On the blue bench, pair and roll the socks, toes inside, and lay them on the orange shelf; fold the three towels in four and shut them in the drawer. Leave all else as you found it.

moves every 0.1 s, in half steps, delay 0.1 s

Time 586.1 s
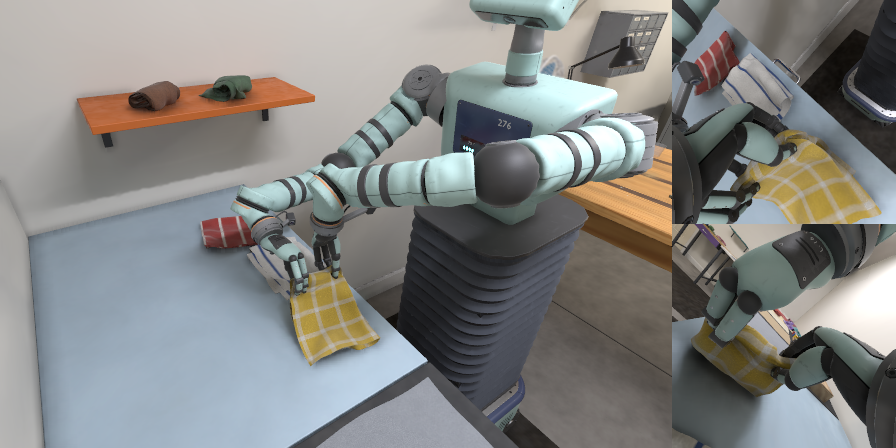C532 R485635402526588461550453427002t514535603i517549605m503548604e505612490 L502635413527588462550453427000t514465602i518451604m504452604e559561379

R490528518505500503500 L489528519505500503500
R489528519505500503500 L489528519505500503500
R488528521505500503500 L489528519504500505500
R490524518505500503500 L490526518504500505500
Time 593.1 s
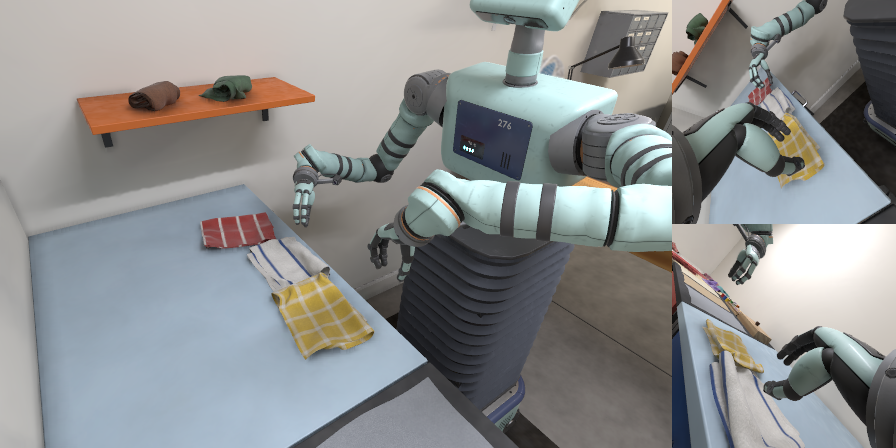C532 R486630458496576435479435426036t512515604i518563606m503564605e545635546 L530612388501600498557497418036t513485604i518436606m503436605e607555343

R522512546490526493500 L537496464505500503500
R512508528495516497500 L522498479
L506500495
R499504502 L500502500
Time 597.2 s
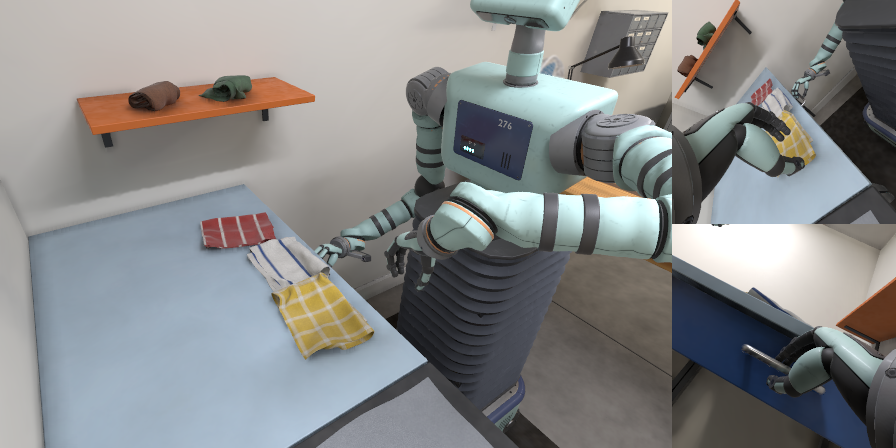C532 R493677465458545421459413472019t513525603i518554604m503559605e577641527 L535611383500600500557500418036t513485604i518436606m503436605e614556342

Rm500499500
Rt501512497i500492498m500495499
Rt500500501i500499500m500498500
Rt500504499i500497499m500497499
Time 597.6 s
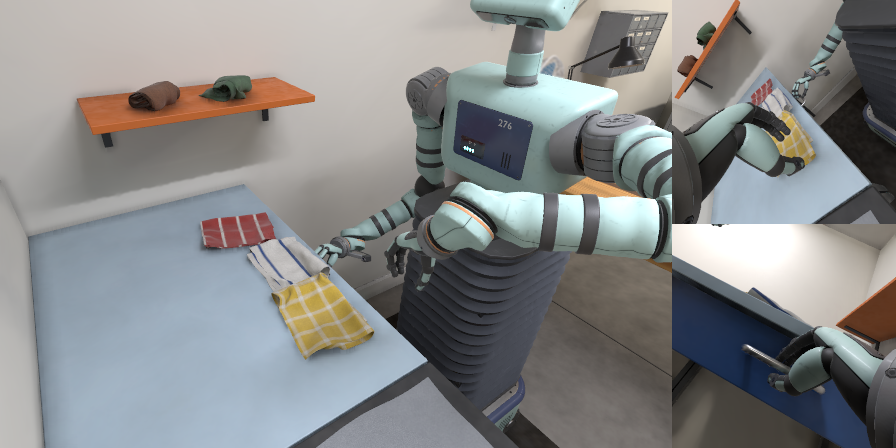C532 R493677465458545421459413472011t514529603i518551604m504555605e577641527 L535611383500600500557500418036t513485604i518436606m503436605e614556342

Rt499495501i500504501m500500501
Rt499499501i500500501m500498501
Rt499501501i500499501m500496500
Rt500501500i500499500m500499499
Rt501511497i500492498m500495498
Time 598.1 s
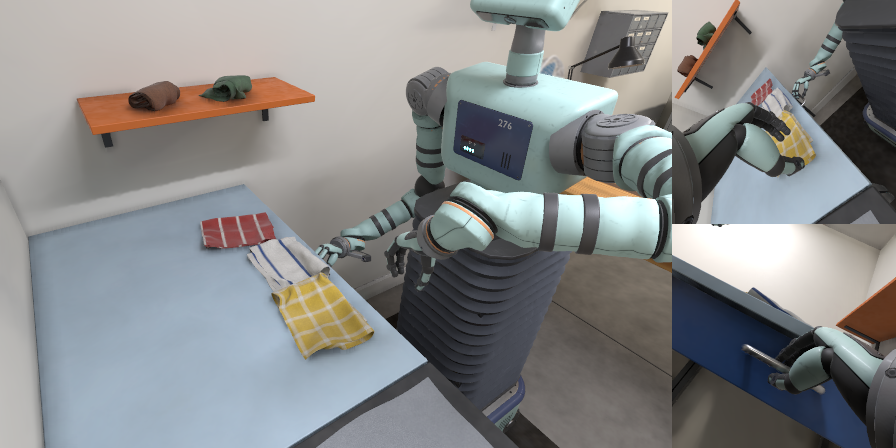C532 R493677465458545421459413472012t512528604i518552605m504552605e577641527 L535611383500600500557500418036t513485604i518436606m503436605e614556342

Rt500504500i500495500m500496500
Rt500502501
Rt500495501i500502500m500497501
Rm500496501
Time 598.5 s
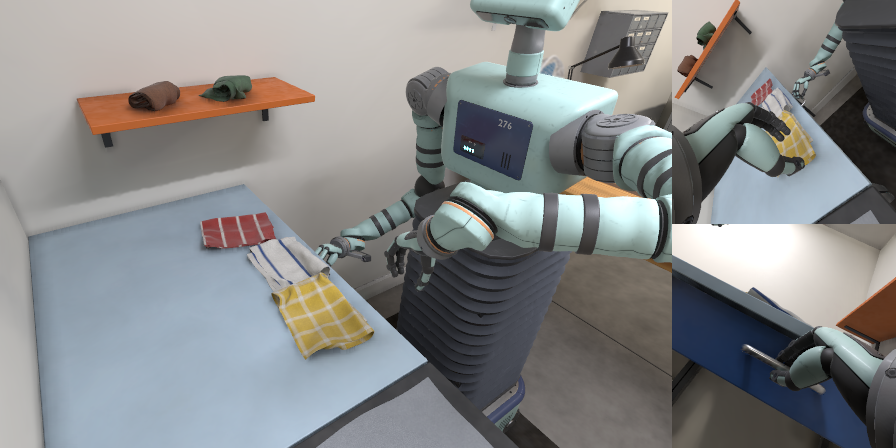C532 R493677465458545421459413472005t513531604i518549606m504548605e577641527 L535611383500600500557500418036t513485604i518436606m503436605e614556342

Rm500495500
Rm500495500
Rt501512497i499493498m500498498
Rt502523491i499485495m500495496
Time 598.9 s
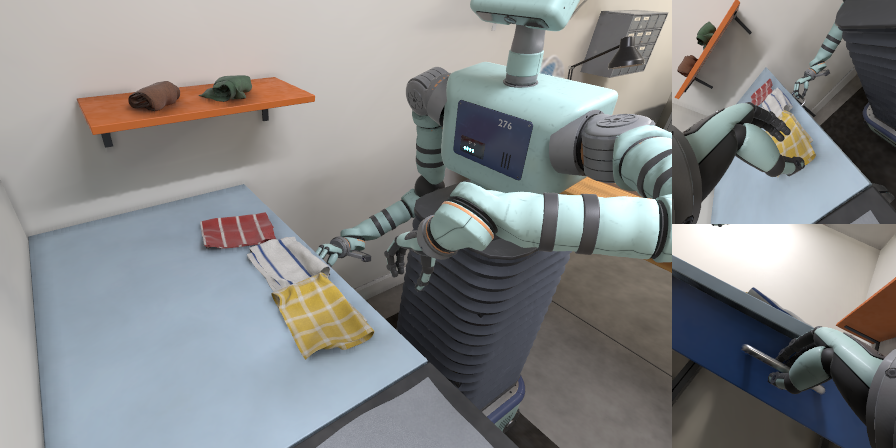C532 R493677465458545421459413472005t513529604i518550605m503543605e577641527 L535611383500600500557500418036t513485604i518436606m503436605e614556342

Rt503529486i499481492m501493495
Rt503524488
Ri499483492
hold
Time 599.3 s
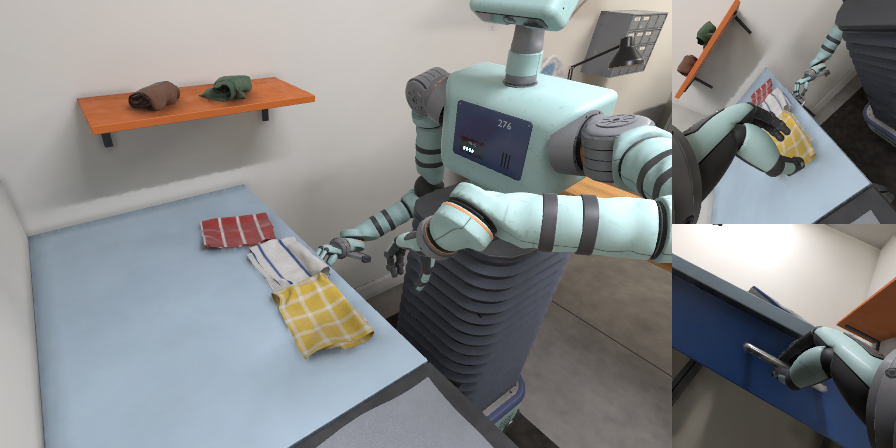C532 R493677465458545421459413472000t513536602i517547604m505541603e576641527 L535611383500600500557500418036t513485604i518436606m503436605e614556342

Rt503522488i499483492m499494497
Rt503523488
hold
hold
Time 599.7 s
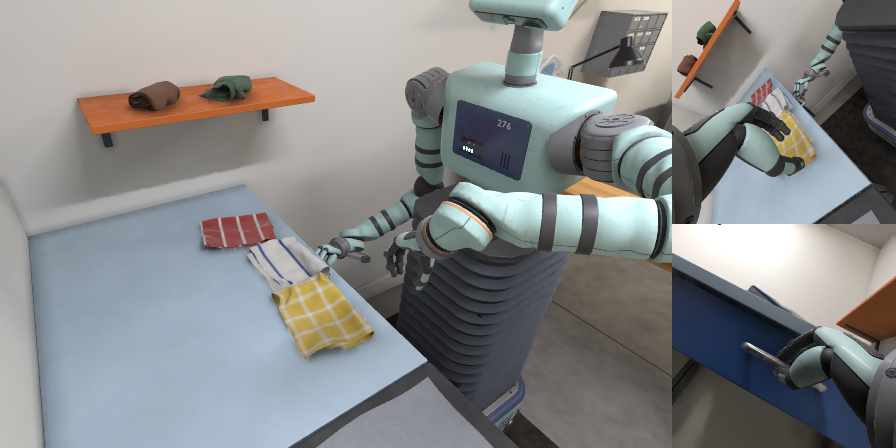C532 R492677465458545422458413472000t513536602i519546604m503538602e576641527 L535611383500600500557500418036t513485604i518436606m503436605e614556342

R510498507i497482491m501496498
R515498510
R518498512
R523498513
R524498514
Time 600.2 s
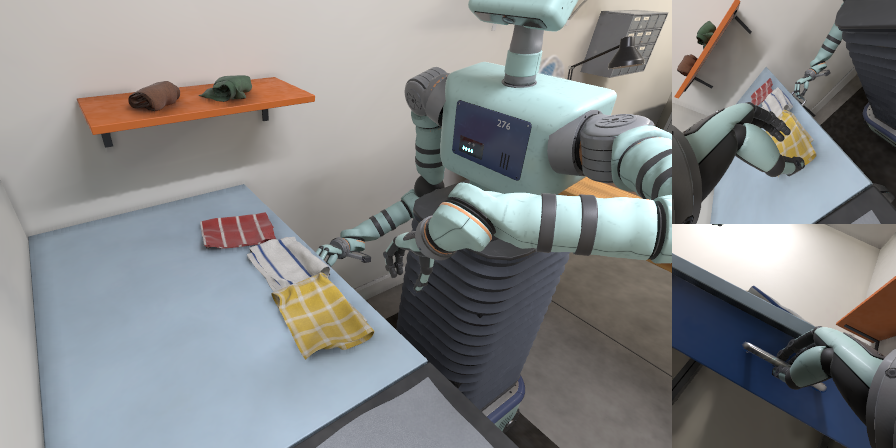C532 R493678465458545422458413472000t513537602i519548605m503539603e578640527 L534611383500600500557500418036t513485604i518436606m503436605e614556342

R524500514
R529500518e518492520
R536498522
R538498526
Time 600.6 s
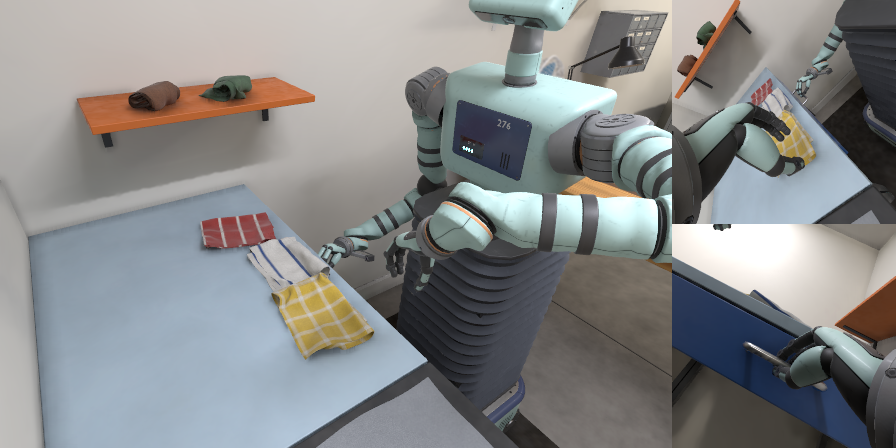C532 R497678468458546422458414472000t513538602i519548605m503539603e581639529 L534611383500600500557500418036t513485604i518436606m503436605e614556342

R536498525
R537498523
R539498524
R538498526
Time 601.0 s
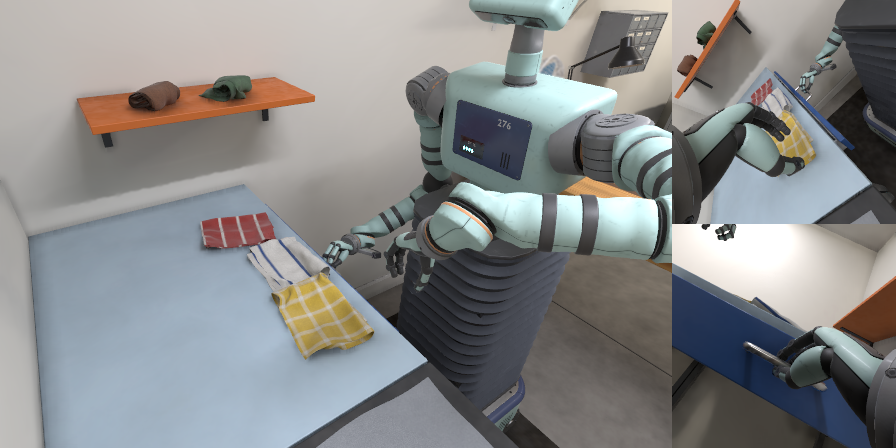C532 R502678472458546422458413472000t513538602i519548605m503539603e586638531 L534611383500600500557500418036t513485604i518436606m503436605e614556342

R536498525
R528498516
hold
hold
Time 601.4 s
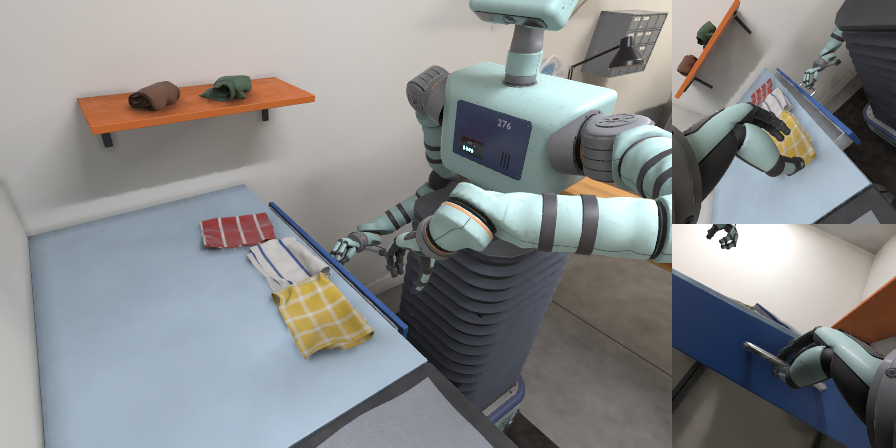C532 R506678474458545422458413472000t513538602i519548605m503539603e588637532 L535611383500600500557500418036t513485604i518436606m503436605e614556342

hold
B499500500
B491500500
B477500500
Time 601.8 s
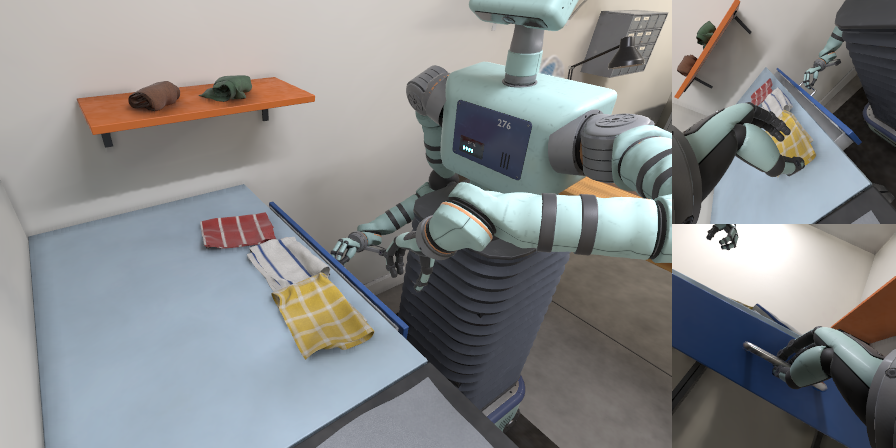C532 R507678475458546422458414472000t513538602i520548605m503540603e590637533 L535612383500600500557500418036t513485604i518436606m503436605e616556343

B463500500
B452500500
B447500500
R513498509 B448500500
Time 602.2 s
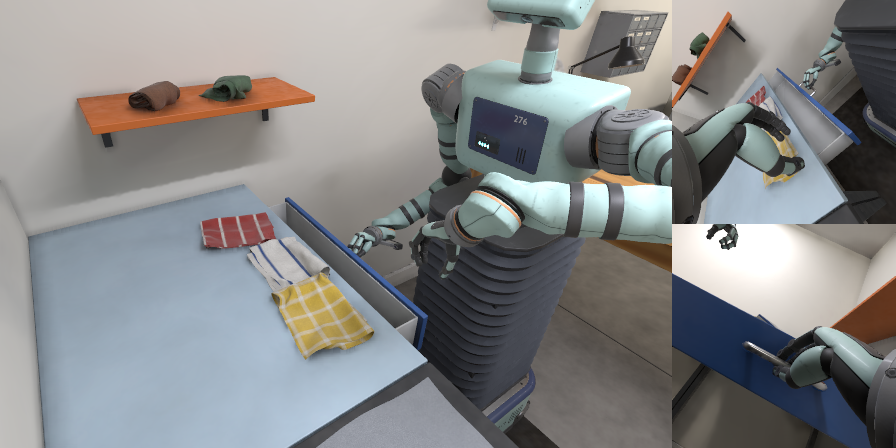C532 R524678487458545421458413472000t513538602i520548605m503540603e606637544 L553611396500600500557500418036t513485604i518436606m503436605e632555354

B454500500
B465500500
B481500500
hold
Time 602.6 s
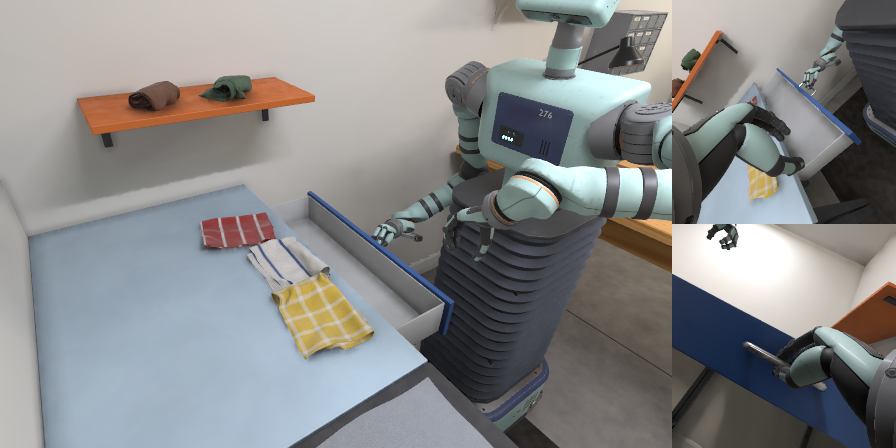C532 R539677497457545421459413473000t513537603i519548605m504539603e618637553 L568610406499600499557500418036t513485604i518436606m503436605e644556363

hold
hold
Rt503523487i497485493m500496498
Rt504522488
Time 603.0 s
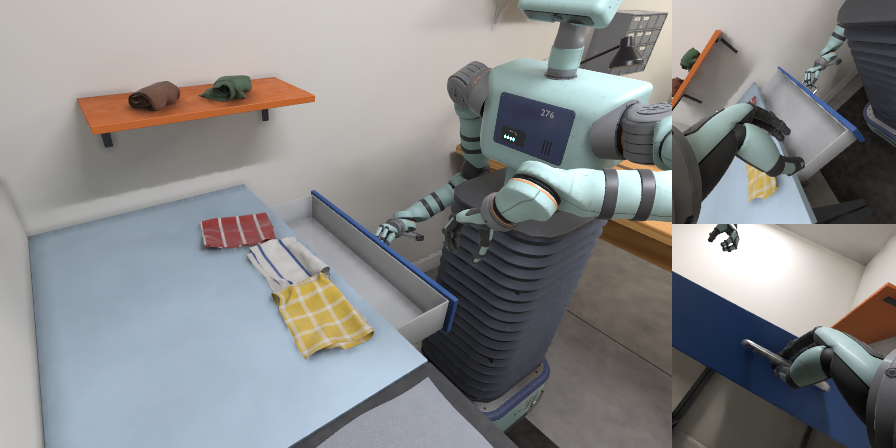C532 R538678496458545421459413472000t513539602i519542603m503537602e618637553 L565611404500600500557500418036t513485604i518436606m503436605e643556363

hold
Ri497486492m501496498
Ri497485492
hold
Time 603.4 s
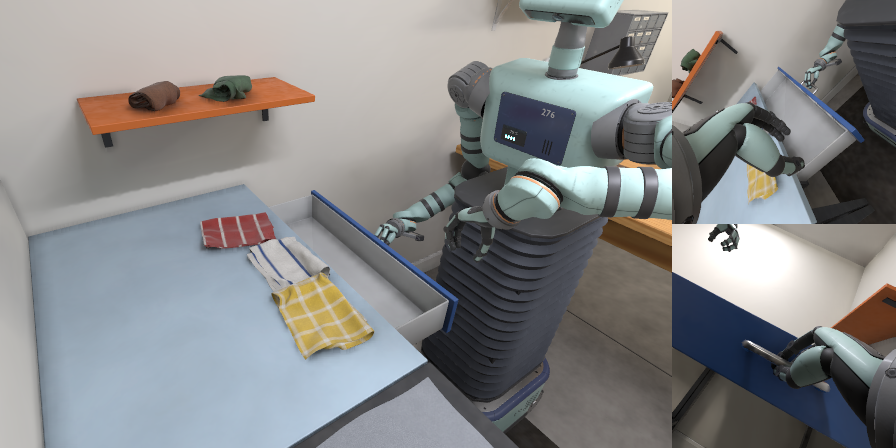C532 R538678496458545421459413472000t512538602i519542604m503537602e618637553 L565611404500600500557500418036t513485604i518436606m503436605e643556363

Rt504523488
R500502500
Rt505523487 B499500500
Rm501496498 B497500500
R500500500i497484492 B495500500
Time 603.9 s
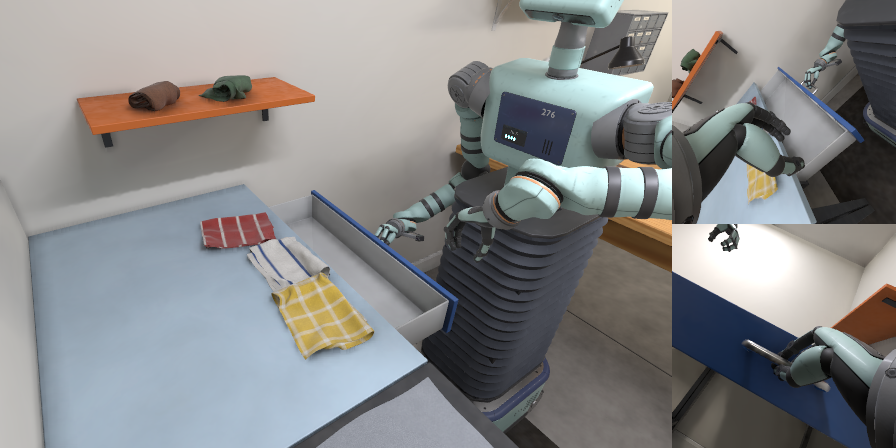C532 R538678496458545421459413472000t512539602i519543604m503537602e618637553 L566611405500600500557500418036t513485604i518436606m503436605e644556363

B494500500
Ri497483491m501495498 B493500500
B492500500
Rm501495497 B490500500
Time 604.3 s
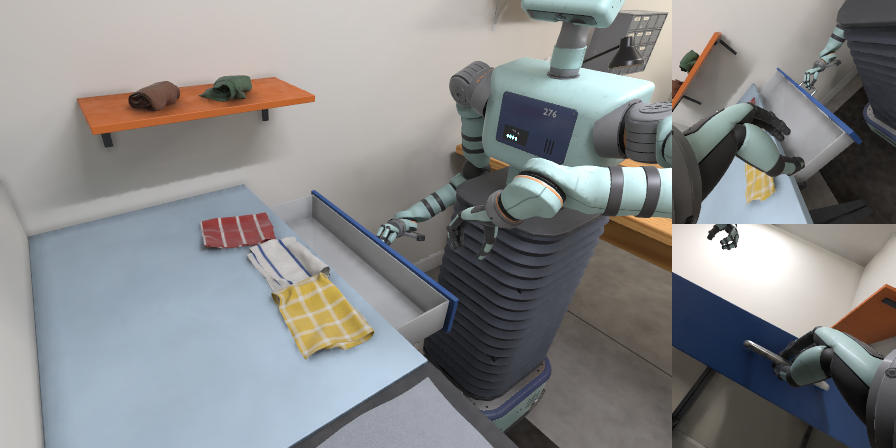C532 R539678497458545421459413472000t514539602i518545605m505537603e620637554 L568611406500600500557500418036t513485604i518436606m503436605e646556365

Rt503523487 B490500500
B490500500
B490500500
B490500499
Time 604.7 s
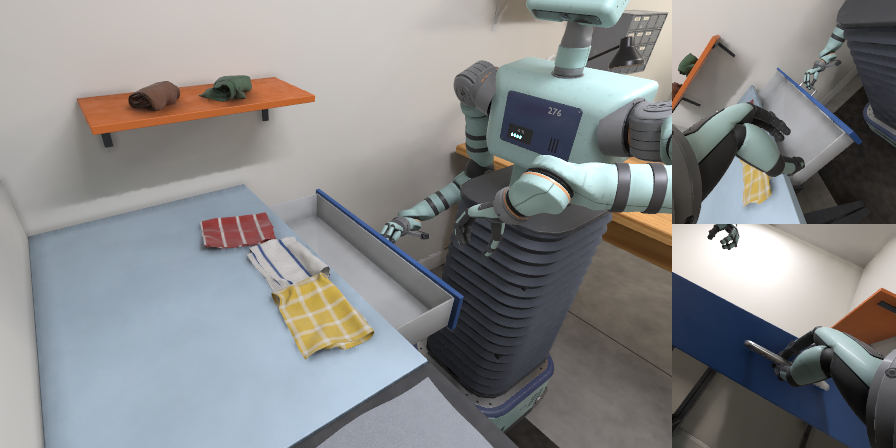C532 R543678499458545421459413472000t512540602i518545605m503536602e624637557 L572611409500600500557500418036t513485604i518436606m503436605e650556367

B491500499
B491500500
B492500500
B494500500
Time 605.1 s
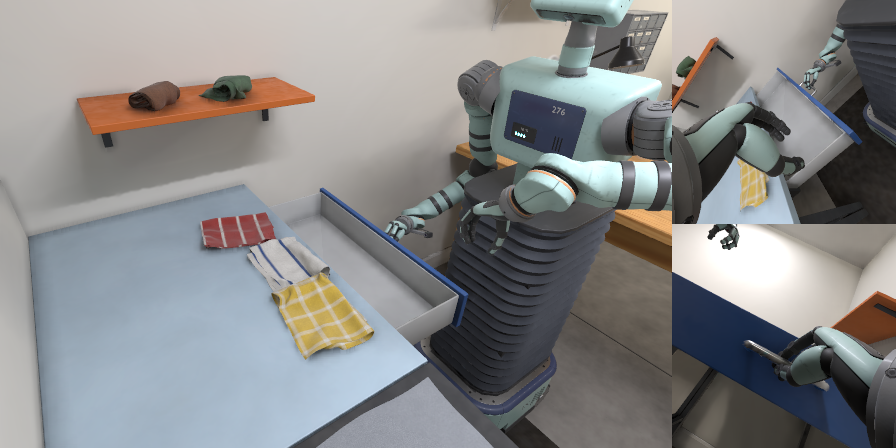C532 R547678502458545421459413472000t512540602i518545605m503536602e627637559 L575611411500600500557500418036t513485604i518436606m503436605e653556370

B495500500
B496500500
hold
hold
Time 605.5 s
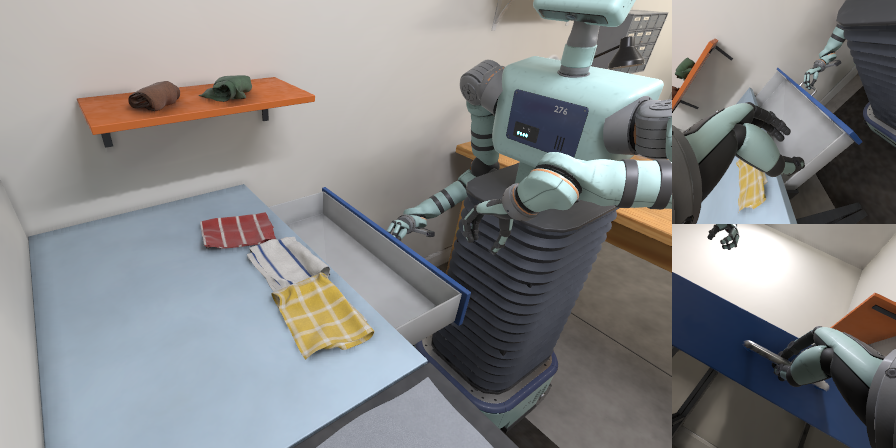C532 R548678503458545421459413472000t512540602i518545605m503536602e628637560 L576611412500600500557500418036t513485604i518436606m503436605e654556371

B498500500
hold
B499500500
hold
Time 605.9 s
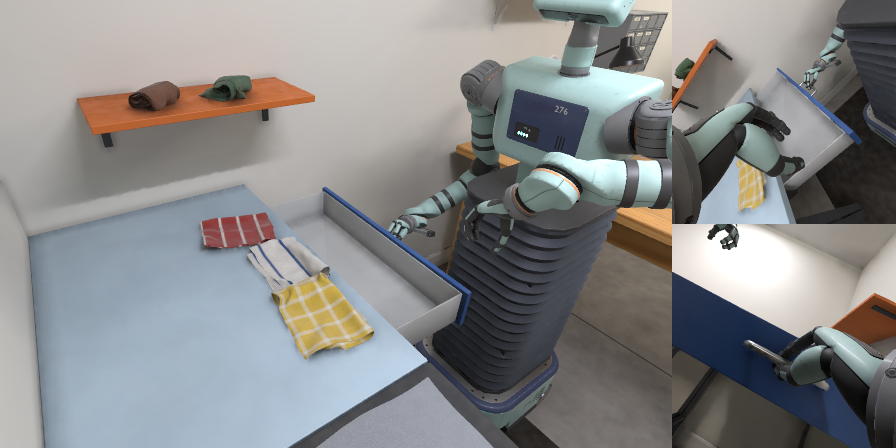C532 R549678503458545421459413472000t512540602i518545605m503536602e629637560 L577611412500600500557500418036t513485604i518436606m503436605e655556371

hold
hold
hold
R500500500t504520489i498483492
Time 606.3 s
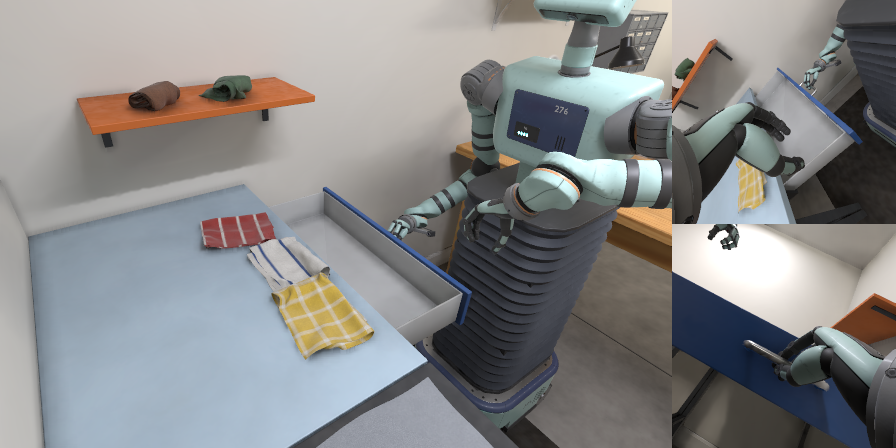C532 R549678503458545421459413472000t512540602i518545605m503536602e629637560 L577611412500600500557500418036t513485604i518436606m503436605e655556371

Rt502509496i499492497m501498499
R503500502t500499500i500501500m500501500e508494513
Rt500499500i501501500e507494515
Rt500499500i500501500m499502500
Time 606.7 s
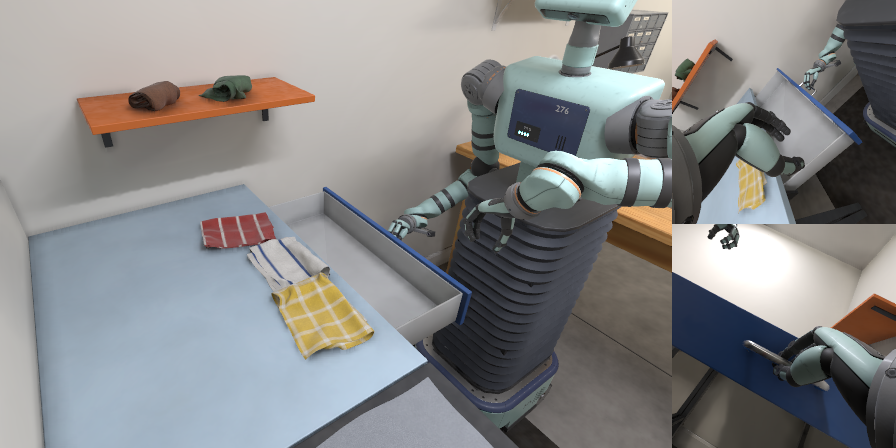C532 R549678503458545421459413472000t513539602i518547605m503537603e628637561 L577611412500600500557500418036t513485604i518436606m503436605e655556371

Rt500498500i500501500m499503500
Rt500497500i500502499m499504500
Rt499496500i500502499m499504500
Ri500502499
Rt499500500i500502500
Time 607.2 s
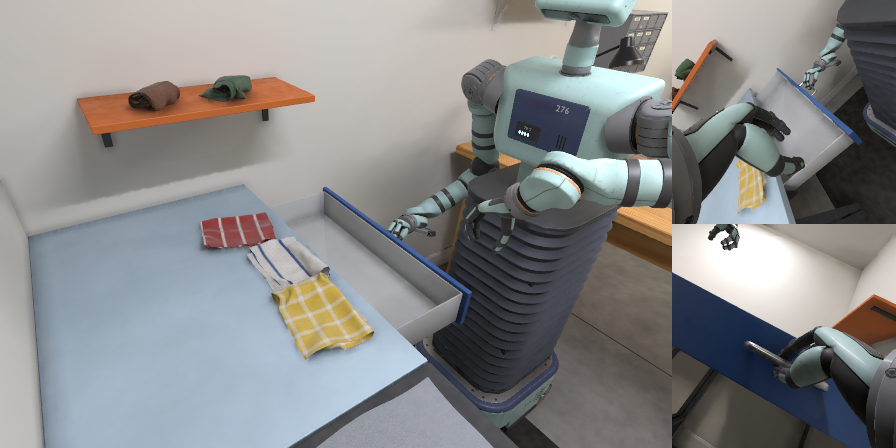C532 R549678503458545421459413472000t513536602i519550605m502541602e628637562 L577611412500600500557500418036t513485604i518436606m503436605e655556371

Rt500499500m500502500
Rt500494501i500503501m500509502
Rt500492502i499501501m501510503
hold
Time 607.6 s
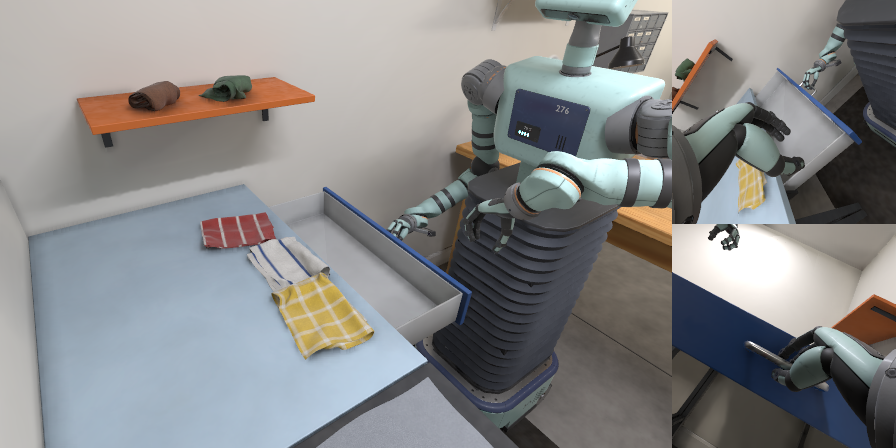C532 R549678503458545421459413472007t512531603i518553605m502548604e628637562 L577611412500600500557500418036t513485604i518436606m503436605e655556371

hold
R500502500t501494501i500504500m501505501
Rm501505500
hold
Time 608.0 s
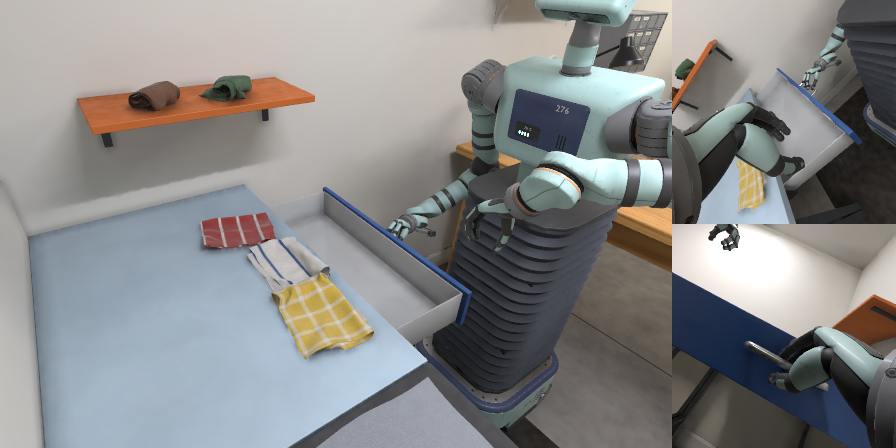C532 R549678503458545421459413472018t513525605i518555606m503555605e629637562 L577611412500600500557500418036t513485604i518436606m503436605e655556371

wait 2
Ri500499500m500499500
Rt500495500i500503500m500504500
R499502502
hold
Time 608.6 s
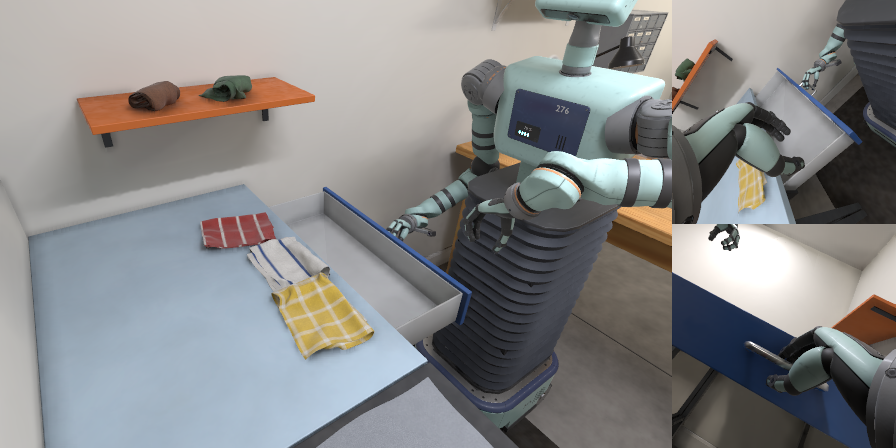C532 R549678503458545421459413472024t513521605i518557606m504558605e629637562 L577611412500600500557500418036t513485604i518436606m503436605e655556371

Rm500501500
hold
Rt500501500
Rt500496500i500504500m500504500
R500502500
Rm500503500
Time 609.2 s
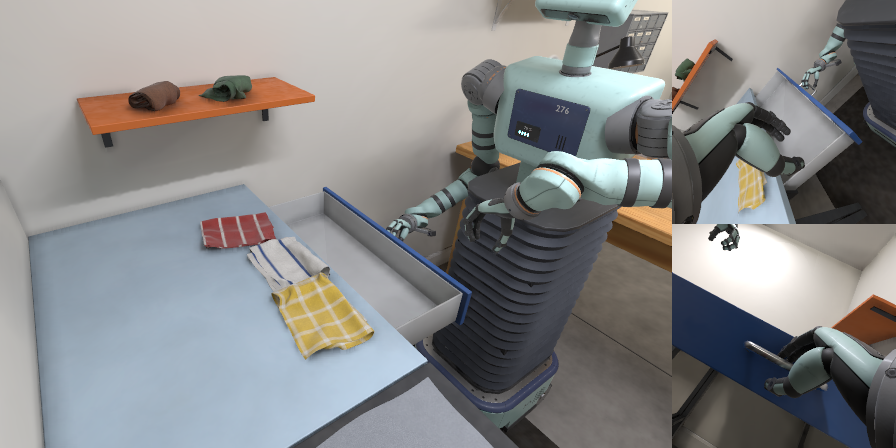C532 R549678504458545421459413472032t513517605i518561606m504562605e629637562 L577611412500600500557500418036t513485604i518436606m503436605e655556371

hold
hold
hold
R500498507
R505492518
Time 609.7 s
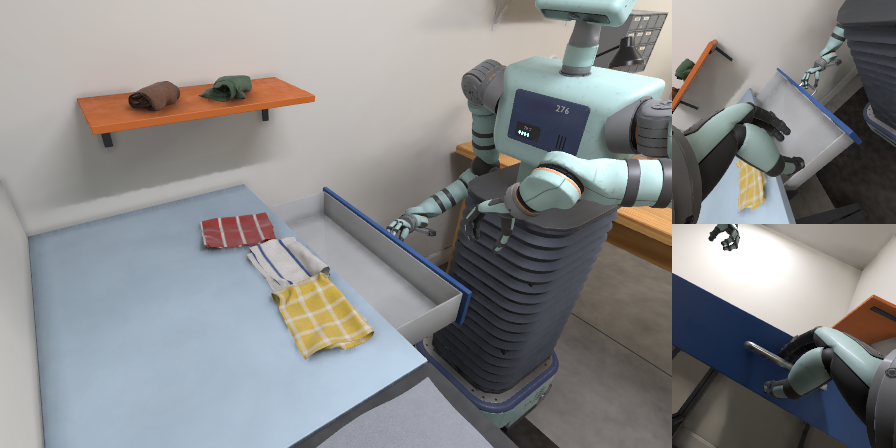C532 R550678504458545421459413472036t513515605i518563606m504564605e629637562 L577611412500600500557500418036t513485604i518436606m503436605e655556371

R506488523
R505486525
R504472519502502497500
R500452507506504495500
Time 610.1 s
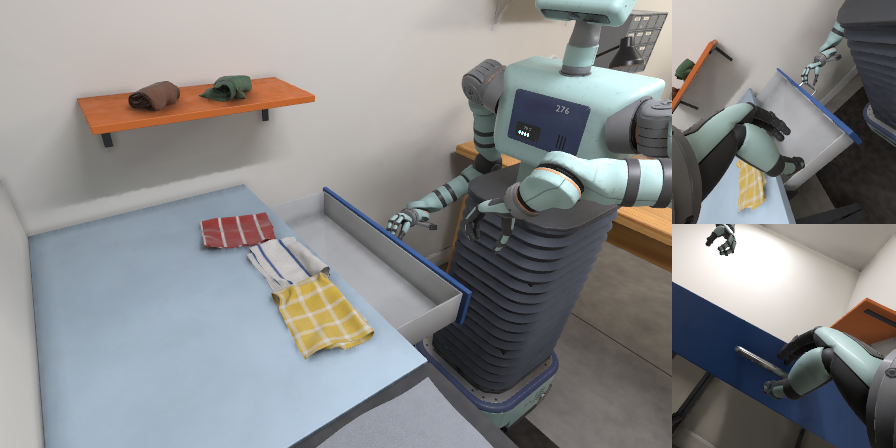C532 R551673510458547422458414471036t513515605i518563606m504564605e633634566 L577611412500600500557500418036t513485604i518436606m503436605e655556371

R497438501509504494500
R498436499510504492500e536470539
R499438502508504491500e529468546
R497438501508506491500e523468547
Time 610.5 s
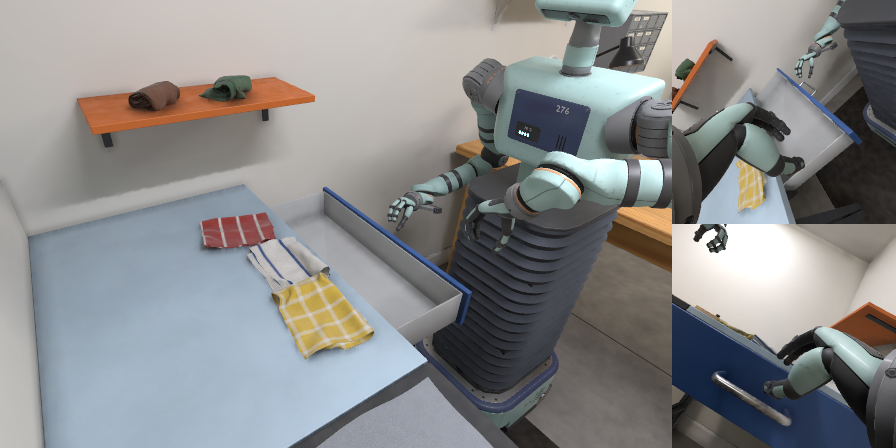C532 R551659510458555427452419466036t513515605i518563606m504564605e639629575 L577611412500600500557500418036t513485604i518436606m503436605e655556371

R481440485513508492500e494476554
R460442463517510492500e439482579
R448440452518512495500e356472615
R445440450516514494500e298456607
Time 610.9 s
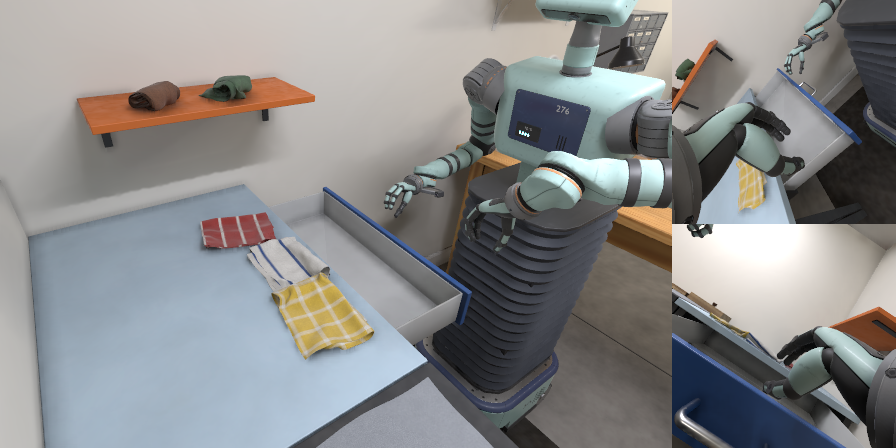C532 R544646504457566438445426461036t513515605i518563606m504564605e620624595 L577611412500600500557500418036t513485604i518436606m503436605e655556371

R445442453517514492500e305458551
R447446454521514490500e344472502
R467464467517510492500e409484488
R487488487e475492497
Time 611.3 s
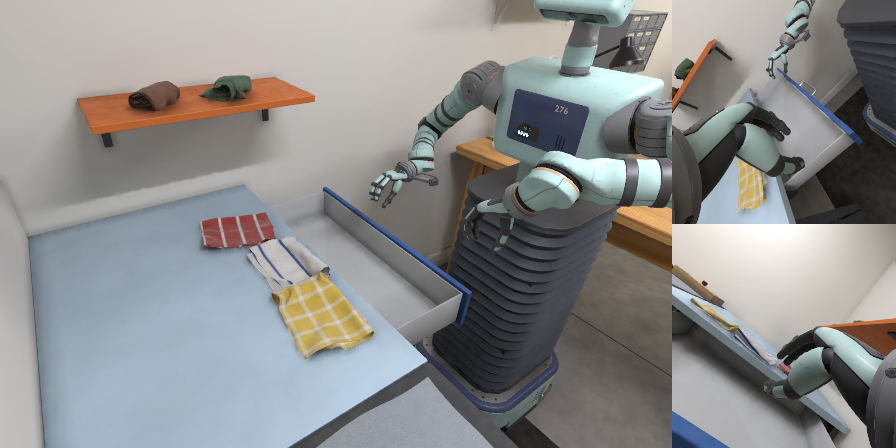C532 R534635495456575452437435457036t513515605i518563606m504564605e583617598 L577611412500600500557500418036t513485604i518436606m503436605e655556371

Re505496506
hold
hold
hold
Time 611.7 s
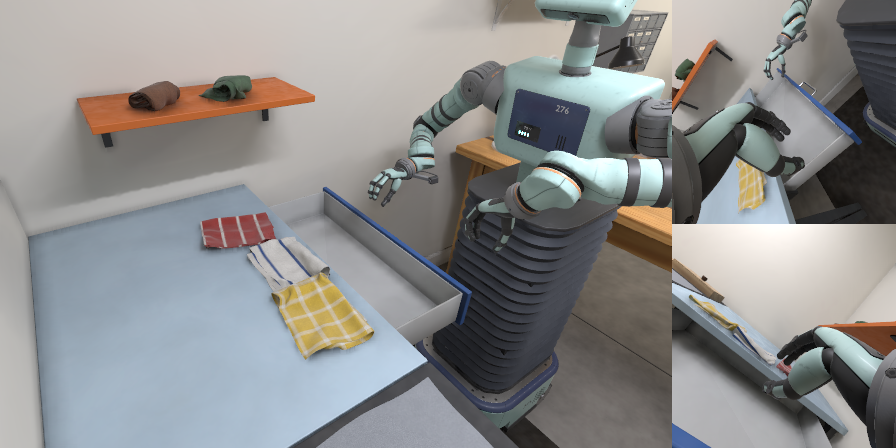C532 R534635495455576452437436457036t513515605i518563606m504564605e582617598 L577611413500600500557500418036t513485604i518436606m503436605e655556371

R497502498
R494502498
R492502497
hold
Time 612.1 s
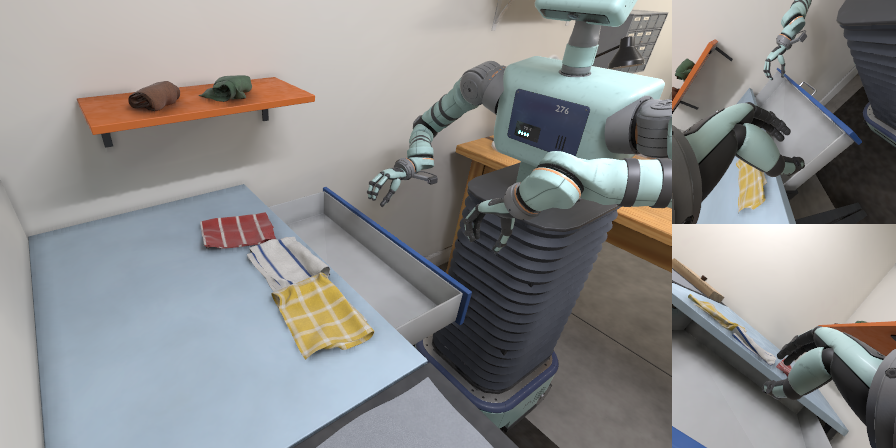C532 R533635495455576452437435457036t513515605i518563606m504564605e582617598 L577611413500600500557500418036t513485604i518436606m503436605e655556371

hold
hold
R498500499 L498500499
Re506506509 Le512500496
Re500514510 L497500498e512506493
